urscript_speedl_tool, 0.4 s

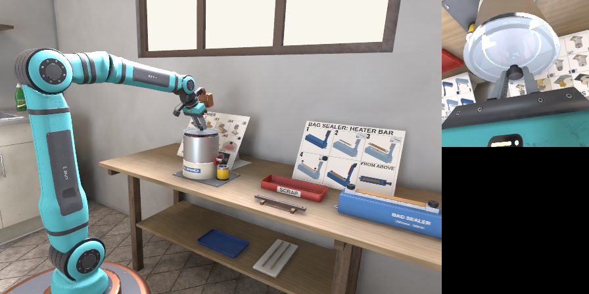R -86 231 1350, 34 86 39, -76 0 66, 31. Base. Camera 470, 1 24 97, 100 -2 0

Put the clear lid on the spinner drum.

speedl(in_tool([0.015, 0.001, 0.020, 0.00, 0.00, 0.00]), a=5)
rq_move(254)
set_base([0.000, 0.000, 0.000])
